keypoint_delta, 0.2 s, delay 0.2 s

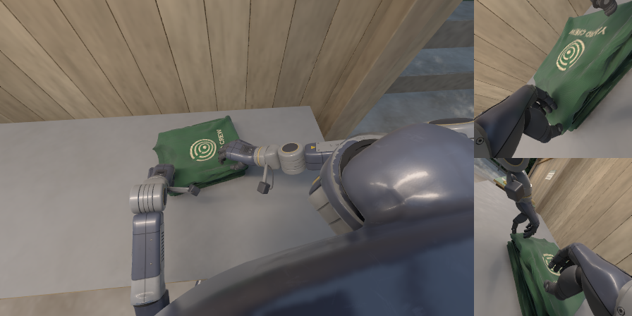R -33 541 311, -38 91 17, -83 -42 37, 24, tips 15 27 124, 21 66 125, 4 66 125, -12 67 122, -28 68 109. L -243 596 261, -20 98 4, 10 6 -99, 30, tips 15 -24 125, 21 -69 126, 4 -69 126, -13 -69 122, -28 -72 109. Base. Head -28 58. Camera 688, 0 85 53, 100 0 0

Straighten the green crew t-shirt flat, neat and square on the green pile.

R496502491495498504503502501t500500500i500501500m500501500r500500500l500500500 L499510501499499499499500499t500500500i500500499m500500500l500500500 B500500500 E500500
